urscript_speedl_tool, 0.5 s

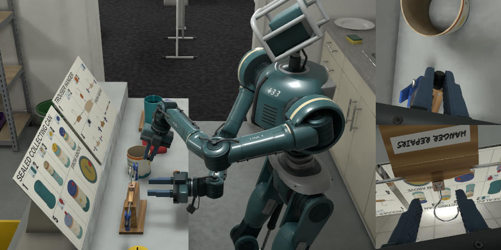R -113 972 1289, -100 0 0, 0 7 -100, 48. L -136 974 1474, -34 94 0, 94 34 0, 14. Base. Camera 1104, 0 49 87, 100 -1 0

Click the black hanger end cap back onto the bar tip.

speedl(in_tool([0.000, 0.001, 0.010, 0.01, -0.01, 0.09]), a=5) # right
rq_move(145) # right
speedl(in_tool([0.001, 0.001, 0.014, 0.00, 0.00, 0.00]), a=5) # left
rq_move(255) # left
set_base([0.000, 0.000, 0.000])
